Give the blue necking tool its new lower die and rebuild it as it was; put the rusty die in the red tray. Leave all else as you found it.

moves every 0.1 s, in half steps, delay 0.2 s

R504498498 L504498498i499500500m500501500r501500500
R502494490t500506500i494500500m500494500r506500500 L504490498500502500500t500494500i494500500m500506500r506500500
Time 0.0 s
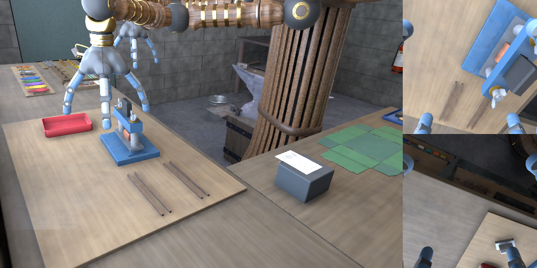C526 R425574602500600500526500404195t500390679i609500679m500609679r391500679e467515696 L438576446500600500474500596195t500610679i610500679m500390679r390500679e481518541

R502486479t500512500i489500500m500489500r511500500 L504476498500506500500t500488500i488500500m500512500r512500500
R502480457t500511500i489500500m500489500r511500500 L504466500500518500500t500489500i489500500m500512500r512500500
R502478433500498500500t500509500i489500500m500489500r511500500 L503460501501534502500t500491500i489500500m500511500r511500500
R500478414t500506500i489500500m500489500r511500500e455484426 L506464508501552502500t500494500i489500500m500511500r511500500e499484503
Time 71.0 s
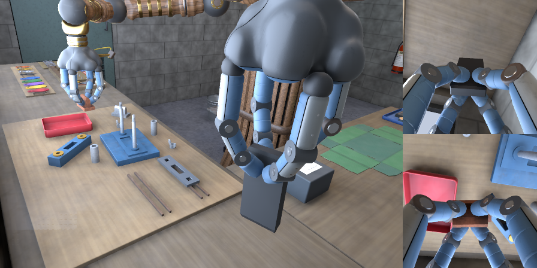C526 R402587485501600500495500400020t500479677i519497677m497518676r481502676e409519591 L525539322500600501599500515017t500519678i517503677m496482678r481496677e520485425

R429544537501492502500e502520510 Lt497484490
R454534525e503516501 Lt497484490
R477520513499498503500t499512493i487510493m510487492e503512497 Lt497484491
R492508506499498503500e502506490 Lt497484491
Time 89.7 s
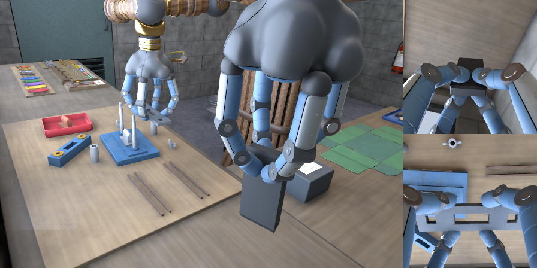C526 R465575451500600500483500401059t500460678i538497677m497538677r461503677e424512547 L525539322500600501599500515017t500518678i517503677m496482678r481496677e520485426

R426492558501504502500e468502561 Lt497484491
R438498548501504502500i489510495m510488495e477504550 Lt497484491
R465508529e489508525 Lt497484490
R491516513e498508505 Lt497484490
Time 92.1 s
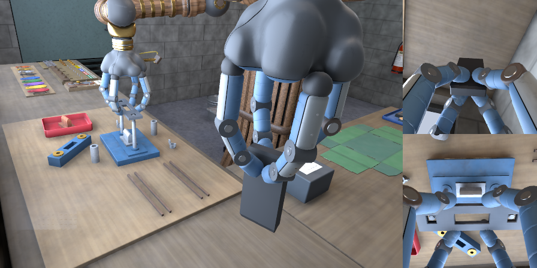C526 R447584465500600500476500403059t500460678i539498677m498539678r461503677e416518565 L525539322500600501599500515017t500519678i517503677m496482678r481496677e520485426

R500588504e510544498 Lt497484490
R499588503e512546497 Lt497484491
R502568504e510538498 Lt497484491
R502540504e507524497 Lt497484491
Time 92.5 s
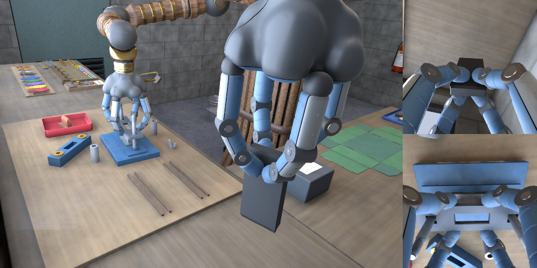C526 R447603465500600500476500403059t500460678i539498678m498539678r462503677e418528566 L525539322500600501599500515017t500518678i517503677m496482678r481496677e520485426

R502518504e505512496 Lt497484490
R502502504 Lt497484490
Lt497484490
Lt497484490
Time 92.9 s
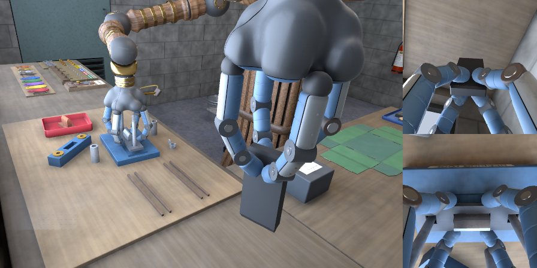C526 R447608465500600500476500403059t500461678i539498677m498539678r461503677e418531566 L525539322500600501599500515017t500518678i517503677m496482678r481496677e520485426

R502504504t499510496i489506495m505488495r512493495 Lt497484491
Rt500504498i495504498m504495498r505496498 Lt497484491
R502502504t500499500i501500500m500501500r500499500 Lt497484491
Rr499499500 Lt497484490
R502500504t500498500i502501500m501502500r498499500 Lt497484490
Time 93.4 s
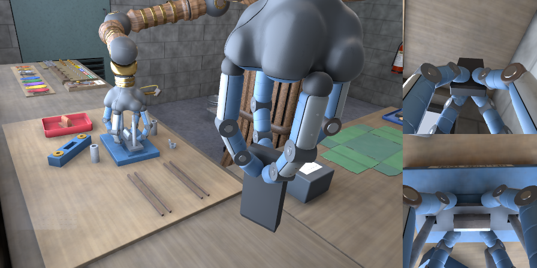C526 R447608465500600500476500403059t500460678i539497677m497539677r461504677e418531566 L525539322500600501599500515017t500519678i517503677m496482678r481496677e520485425

R500488504t500497500i503502500m501503500r497499500 Lt497484490
R500472504t500495500i504502500m501505500r496499500 Lt497484491
R502444504t500489501i511502501m502511501r489497501 Lt497484491
R502420504t500491501i510502501r490497501e494460492 Lt497484491
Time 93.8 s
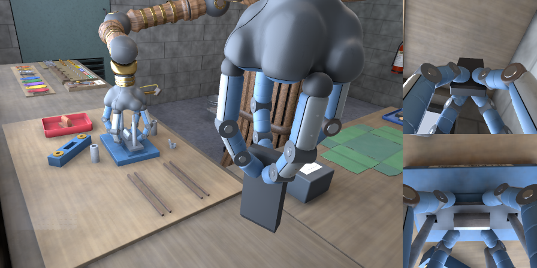C526 R447606465500600500476500403066t500457678i542498677m498542677r458504677e418530566 L525539322500600501599500515017t500518678i517503677m496482678r481496677e520485425

R498406501e495452489 Lt497484490
R492400493m501503501r497498501e497446484 Lt497484490
R481414478 Lt497484490
R466432460 Lt497484491
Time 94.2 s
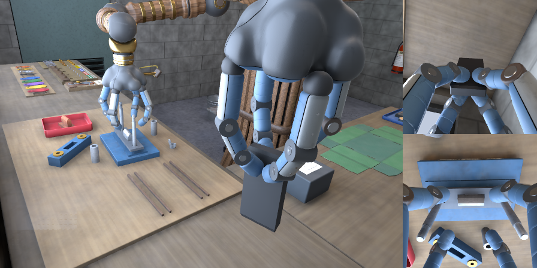C526 R446586464500600499476499403084t500448679i551500678m499552679r449501678e416519565 L525539322500600501599500515017t500518678i517503677m496482678r481496677e520485426

R454464444500498500500 Lt497484491
R446494435500498500500e527488444 Lt497484491
R446528435500498500500e531502444 Lt497484490
R449554442e534520445 Lt497484490
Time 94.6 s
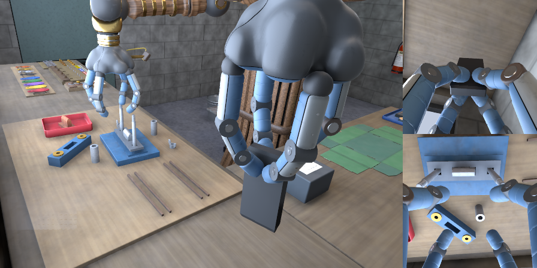C526 R438578454501600500477500403085t500448679i552500678m500552679r448500679e418514559 L525539322500600501599500515017t500519678i517503677m496482678r481496677e520485425

R463574458e532534455 Lt497484490
R474580472497498503500e527540468 Lt497484490
R488568488e519536480 Lt497484491
R496548500e512526488 Lt497484491
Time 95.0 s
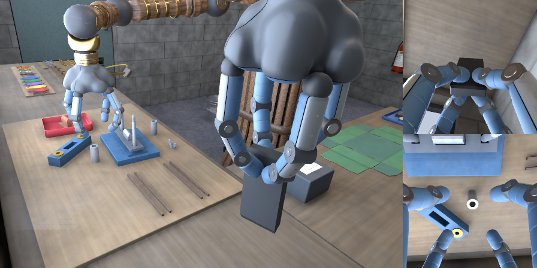C526 R428592441501600501479501402085t500448679i552500678m500552679r448500679e426519546 L525539322500600501599500515017t500518678i517503677m496482678r481496677e520485426

R499526503 Lt497484491
R502514504 Lt497484490
Lt497484490
Lt497484490
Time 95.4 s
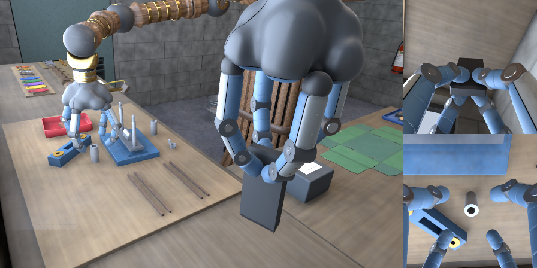C526 R427600440500600500479500402085t500448679i552500678m500552679r448500679e427522546 L525539322500600501599500515017t500519678i517503677m496482678r481496677e520485426

Lt497484491
Lt497484491
Rm500498500r502500500 Lt497484491
R501512502t500506501i494500501m500493500r507500500 Lt497484490
R502532499t500511501i489500501m500487500r512500500 Lt497484490
R502536499t500512500i489500500m500487500r512500500 Lt497484490
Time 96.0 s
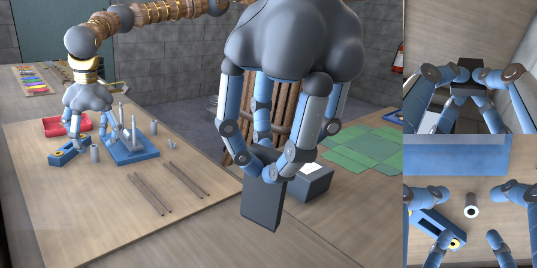C526 R427600440500600500479500402084t500448679i552500678m500551679r449500679e427523546 L525539322500600501599500515017t500519678i517503677m496482678r481496677e520485426

R501526502t500513500i487500500m500487500r513500500 Lt497484490
R500514504t500513500i487500500m500487500r513500500 Lt497484491
Rt500513500i488500500m500487500r513500500 Lt497484491
Rt500514499i487500499m500486499r513500499 Lt497484491
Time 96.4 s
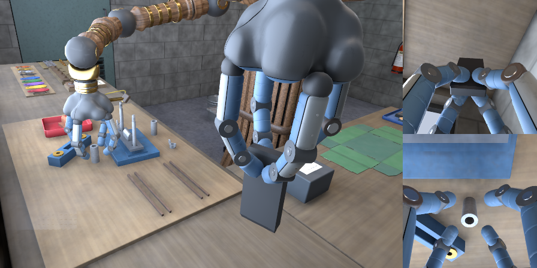C526 R427607440500600500479500402054t500463679i538500679m500537679r463500679e428527545 L525539322500600501599500515017t500518678i517503677m496482678r481496677e520485426

Rt500514499i487500499m500486499r514500499 Lt497484490
Rt500512499i487500499m500488499r513500499 Lt497484490
Rt500505500i490500500m500494500r505500500 Lt497484490
Rt500501499i499500500m500498499r502500500 Lt497484491
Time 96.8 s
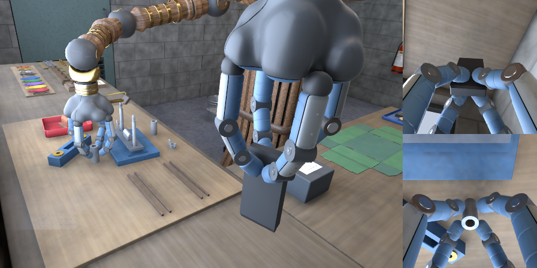C526 R427608440500600500479500402025t500478679i525500679m500523679r477500679e428527545 L525539322500600501599500515017t500519678i517503677m496482678r481496677e520485426

Rt500505497i496500497m501493496r505500497 Lt497484491
R500488504t500508495i492500494m501488493r510500494 Lt497484491
R502472504t500509496i490500494r510500494 Lt497484490
R510446507i490500494m500488493e497472495 Lt497484490
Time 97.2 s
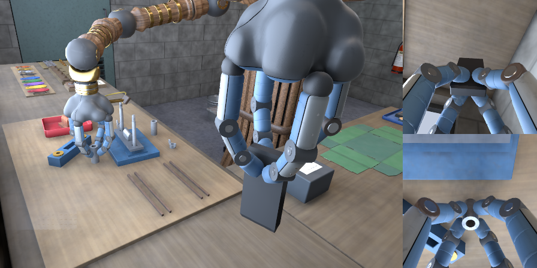C526 R427608440500600500479500402019t500481679i521500679m500520680r482500679e428526545 L525539322500600501599500515017t500519678i517503677m496482678r481496677e520485426

R518422511t500508496i490500495m500487494r510500495e492460502 Lt497484490
R535408519t500509495i489500494m501487493e490460502 Lt497484491
R549406526e490460502 Lt497484491
R560410530r511501494 Lt497484491
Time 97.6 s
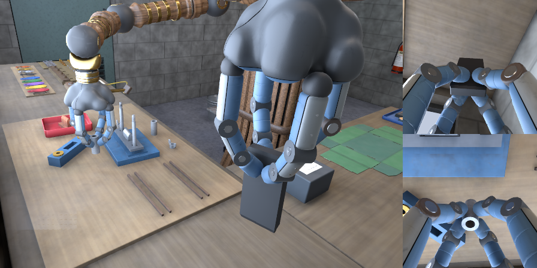C526 R430595441500600499479499402017t500482679i520500678m499519679r482500678e425519547 L525539322500600501599500515017t500518678i517503677m496482678r481496677e520485426

R567416531i490499495 Lt497484490
R572424533 Lt497484490
R573434535e499474498 Lt497484490
R559456528e502482495 Lt497484491
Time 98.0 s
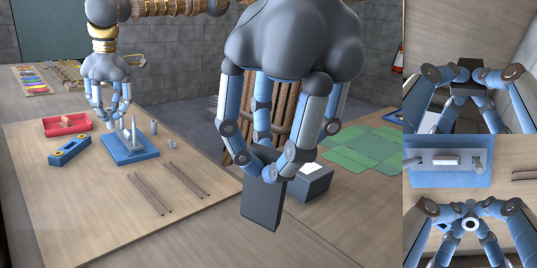C526 R443576447499600499479499402017t500482679i520500678m499519679r482500678e422511551 L525539322500600501599500515017t500519678i517503677m496482678r481496677e520485426

R538480520e504496494 Lt497484491
R521496512e504502494 Lt497484491
R510498507e505504491 Lt497484490
R504498505 Lt497484490
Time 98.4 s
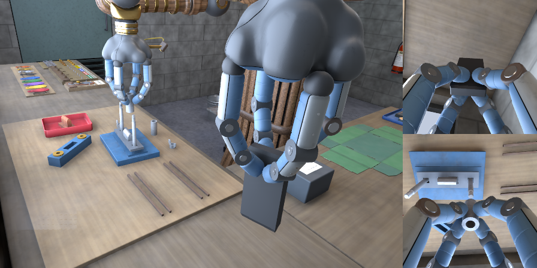C526 R454568452500600499479499402017t500482679i520500678m499519679r482500678e422508551 L525539322500600501599500515017t500519678i517503677m496482678r481496677e520484426

Lt497484490
Lt497484490
Lt497484491
R502498504 Lt497484491
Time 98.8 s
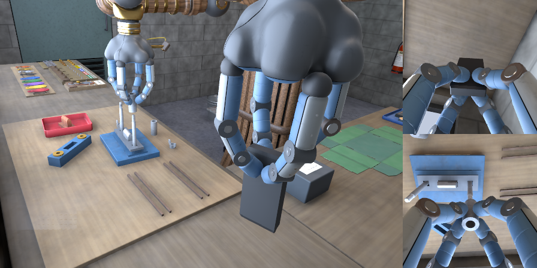C526 R455568452500600500479500402017t500482679i520500678m499519679r482500678e422509551 L525539322500600501599500515017t500518678i517503677m496482678r481496677e520485426

R502508504 Lt497484491
R501520506 Lt497484490
R501530506 Lt497484490
R501534506 Lt497484490
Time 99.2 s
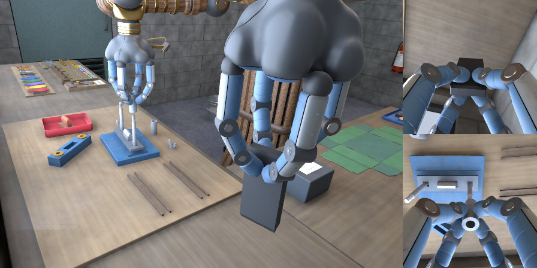C526 R455570452500600500479500402017t500482679i520500678m499519679r482500678e422510551 L525539322500600501599500515017t500519678i517503677m496482678r481496677e520485426

R500550504500500500500e505524496 Lt497484491
R502572504e507538497 Lt497484491
R502584504e509548496 Lt497484491
R502584504e508544498 Lt497484490
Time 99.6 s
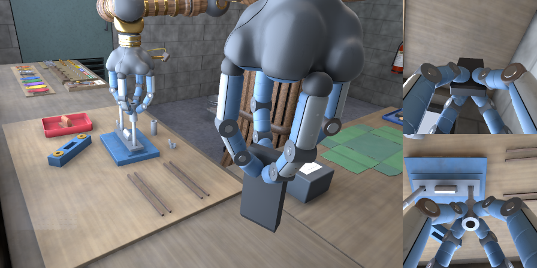C526 R455581452500600500479500402017t500482679i520500678m499519679r482500678e422517552 L525539322500600501599500515017t500518678i517503677m496482678r481496677e520485426

R500564504 Lt497484490
R500538504 Lt497484490
R500516504 Lt497484491
Lt497484491
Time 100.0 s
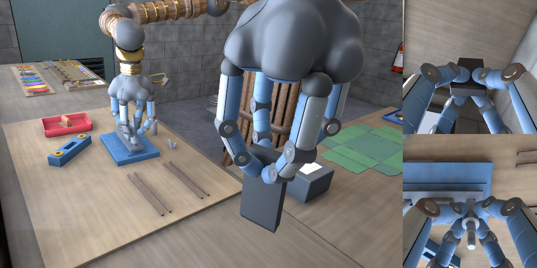C526 R455597452500600500479501402017t500482679i520500678m499519679r482500678e423524552 L525539322500600501599500515017t500518678i517503677m496482678r481496677e520485426

Lt497484491
Lt497484490
R502502504t500508496i491498495m502488494r509501495 Lt497484490
Rt500503498i496499498m501495497r504500498 Lt497484490
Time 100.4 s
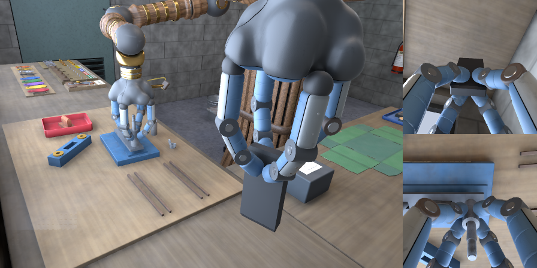C526 R455598452500600500479500402017t500482679i520500678m500519679r483500678e423524552 L525539322500600501599500515017t500519678i517503677m496482678r481496677e520485426

R502500504t500499500i501500500m499500500r499500500 Lt497484491
Rt500499500m499501500 Lt497484491
R500498504t500499500i501500500m500502500r498500500 Lt497484491
R500484504t500498500i502500500m500502500r498500500 Lt497484490
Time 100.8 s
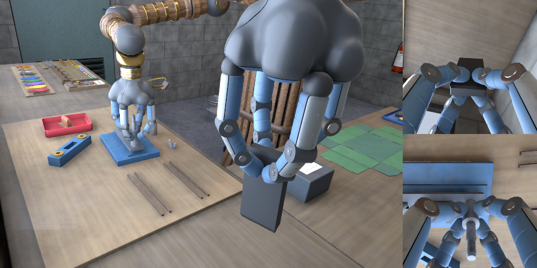C526 R455598452500600500479500402020t500481679i521500679m499520679r481500678e423525552 L525539322500600501599500515017t500518678i517503677m496482678r481496677e520485426

R502464504t500496500i504500500m500504500r496500500 Lt497484490
R502436504t500490500i510500500m500509500r490500500 Lt497484490
R502414504t500486500i514500500m500513500r485500500e498454490 Lt497484491
R502416510t500483500i518500501m500517500r482500501 Lt497484491
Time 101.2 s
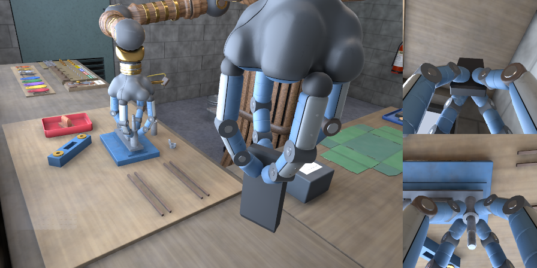C526 R455591452500600500479500402029t500476679i525500678m499524679r477500678e423521552 L525539322500600501599500515017t500518678i517503677m496482678r481496677e520485426

R505434520t500486500i514500501m501515500r484500501 Lt497484491
R510462546i508500500 Lt497484490
R515484577 Lt497484490
R522504600e470508564 Lt497484490
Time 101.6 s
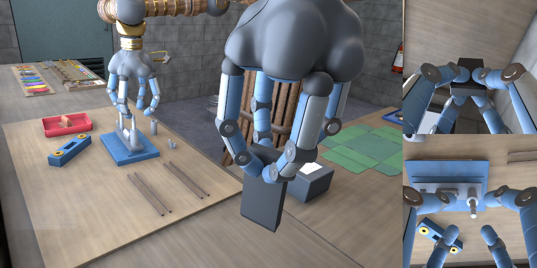C526 R457577457500600500479500402064t500458679i542500679m500542679r458500679e420514555 L525539322500600501599500515017t500519678i517503677m496482678r481496677e520485426

R523516608 Lt497484490
R522530606 Lt497484491
R522546600 Lt497484491
R520566583 Lt497484491
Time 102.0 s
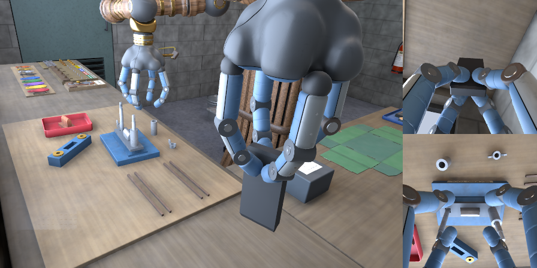C526 R461580479500600499479499402067t500457679i543500679m500543679r457500679e414518572 L525539322500600501599500515017t500518678i517503677m496482678r481496677e520485426

R516578563e498546543 Lt497484490
R510570542e501534526 Lt497484490
R505548520 Lt497484490
R501526506 Lt497484491
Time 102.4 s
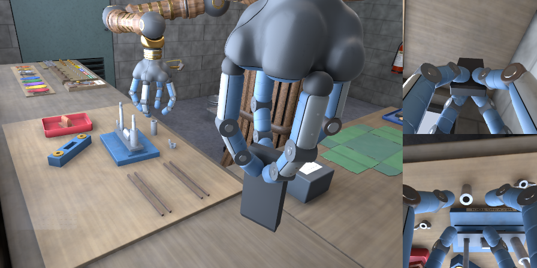C526 R465595492500600500479500402067t500457679i543500679m500543679r457500679e412527583 L525539322500600501599500515017t500518678i517503677m496482678r481496677e520485425

R500514504 Lt497484491
R502506504 Lt497484491
Lt497484490
Lt497484490
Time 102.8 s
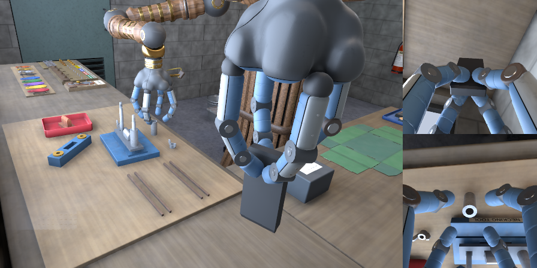C526 R465600493500600500479500402067t500457679i543500679m500543679r457500679e413530583 L525539322500600501599500515017t500519678i517503677m496482678r481496677e520485425

Lt497484490
Rt500502500i499500500m500499500r502500500 Lt497484491
R499512503t500507500i494500500m500493500r507500500 Lt497484491
R497532503t500512500i488500500m500488500r512500500 Lt497484491
R497536503t500512500i488500500m500488500r513500500 Lt497484490
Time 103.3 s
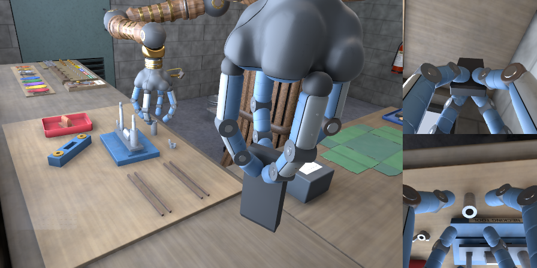C526 R465600493500600500479500402065t500458679i543500679m500543679r457500679e413530583 L525539322500600501599500515017t500518678i517503677m496482678r481496677e520485425

R499526503499500503500t500513500i488500500m500487500r513500500 Lt497484490
R502514504t500513500i488500500m500487500r513500500 Lt497484490
Rt500513500i488500500m500487500r513500500 Lt497484491
R499500503t500506499i487500499m500488499r509500499 Lt497484491
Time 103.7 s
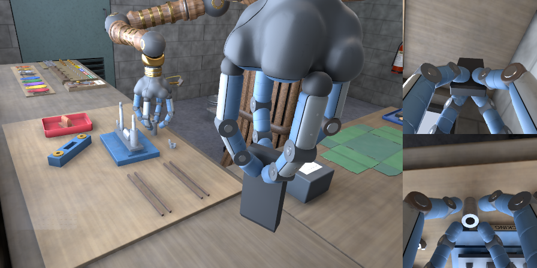C526 R465607493499600500479500402032t500476679i528500679m500527680r474500680e414534584 L525539322500600501599500515017t500518678i517503677m496482678r481496677e520485425

R499498503t500500499i494500499m500493499r507500499 Lt497484491
Rt500503498i498500498m500496497r503500498 Lt497484490
Rt500508497i494501496m500493496r508501496 Lt497484490
R502488504t500511496i489501494m500489494r512501494 Lt497484490
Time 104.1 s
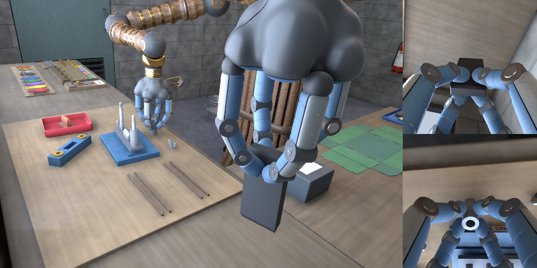C526 R464607493499600500479500402021t500480679i521499680m500520680r481499680e414534584 L525539322500600501599500515017t500519678i517503677m496482678r481496677e520485425

R502472504t500509497i490500495r510500495 Lt497484491
R496446500t500506497m501489495r508500496e494468492 Lt497484491
R489422494m501489494r508500495e491456491 Lt497484491
R474408486t500507496i489500495m501487494r510500495e492452488 Lt497484490
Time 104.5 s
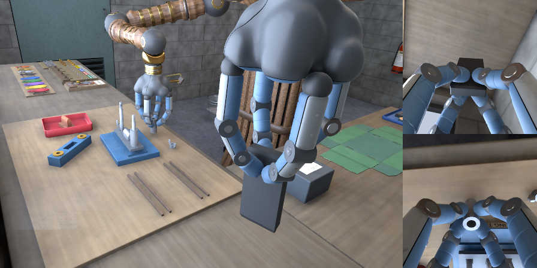C526 R464601493499600500479500402018t500483679i520500679m500521680r482500679e413530583 L525539322500600501599500515017t500518678i517503677m496482678r481496677e520485425

R459408477t500508496i488500494m501486493r511500494e492448488 Lt497484490
R446412470t500509495e495448485 Lt497484490
R439416464r511501494e498452481 Lt497484491
R436426461m502486493e500458480 Lt497484491
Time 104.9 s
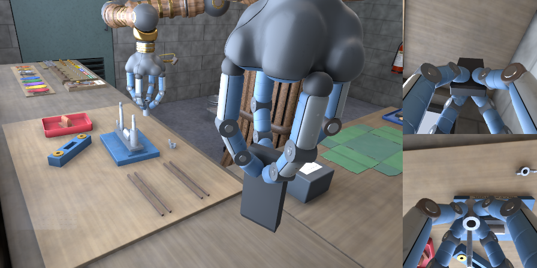C526 R457584488499600500479500402018t500482679i520500679m500520680r482499679e411522582 L525539322500600501599500515017t500518678i517503677m496482678r481496677e520485425

R436436461e502462479 Lt497484491
R446458470e502472481 Lt497484490
R466482483e503488483 Lt497484490
R483496492e503500488 Lt497484490
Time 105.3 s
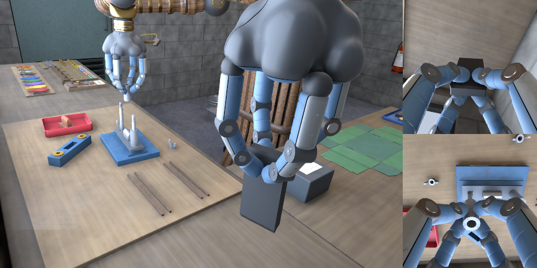C526 R442568479500600500479500402018t500483679i520500679m500520680r482500679e411510578 L525539322500600501599500515017t500519678i517503677m496482678r481496677e520485425

R492498497e502502495 Lt497484491
Re502502495 Lt497484491
Lt497484491
Lt497484490
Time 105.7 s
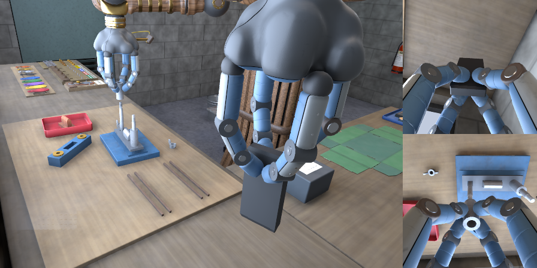C526 R439568477500600500479500402018t500483679i520500679m500520680r482500679e411510577 L525539322500600501599500515017t500518678i517503677m496482678r481496677e520485425

Lt497484490
Lt497484490
R500506504t500508496i487499493m503485492r511501494 Lt497484491
R498520505499500498500 Lt497484491
R500530504 Lt497484491
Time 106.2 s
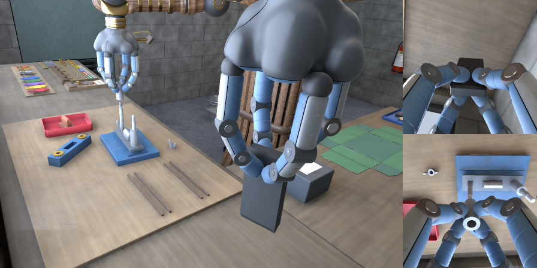C526 R439568477499600500479500402018t500483679i520500679m500520680r482500679e411510577 L525539322500600501599500515017t500518678i517503677m496482678r481496677e520485425

R500534504 Lt497484490
R502550504e504528498 Lt497484490
R502574504e505538497 Lt497484490
R502586504e506546499 Lt497484491
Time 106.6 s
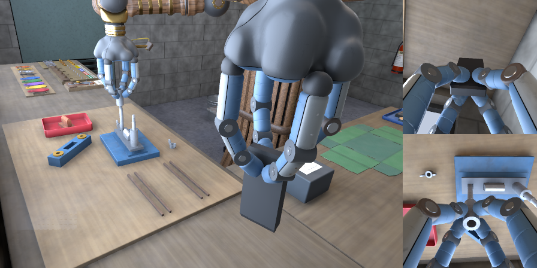C526 R439576477500600500479500402018t500483679i520499679m500520680r482500679e411515578 L525539322500600501599500515017t500518678i517503677m496482678r481496677e520485425

R500584504i488501494m501486492r510502495e508548498 Lt497484491
R500562504e508540498 Lt497484491
R500538504e505524497 Lt497484490
R502518504e503510497 Lt497484490
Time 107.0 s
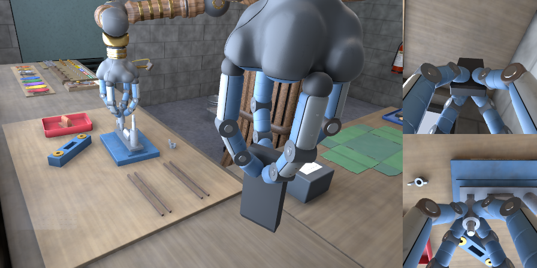C526 R439594477500600500479500402017t500482679i520499679m502519679r482500679e413525579 L525539322500600501599500515017t500518678i517503677m496482678r481496677e520485425

Rm500487493r510500495 Lt497484490
Lt497484491
R499500503 Lt497484491
Ri489501495m500488494r509500496 Lt497484491
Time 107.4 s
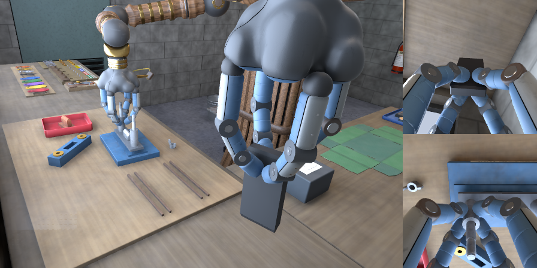C526 R439598477500600500479500402017t500483679i520500679m501519679r482501679e413526579 L525539322500600501599500515017t500518678i517503677m496482678r481496677e520485425

Rt500504498i495500497m500495497r504500498 Lt497484490
R499498503t500499500i501500500m500501500r500501500 Lt497484490
Rr499500500 Lt497484490
R500496504t500498500i501500500m500502500r498500500 Lt497484491
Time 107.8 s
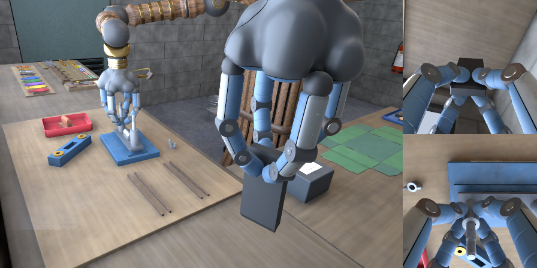C526 R439598477500600500479500402018t500482679i520500679m501520679r482500679e413526579 L525539322500600501599500515017t500518678i517503677m496482678r481496677e520485425

R502486504t500498500i502500500m500502500r497500500 Lt497484491
R502470504t500496500i504500500m500504500r496500500 Lt497484491
R502446504t500491500i509500500m500509500r491500500 Lt497484490
R500424504t500486500i514500500m499513500r486500500e496462491 Lt497484490
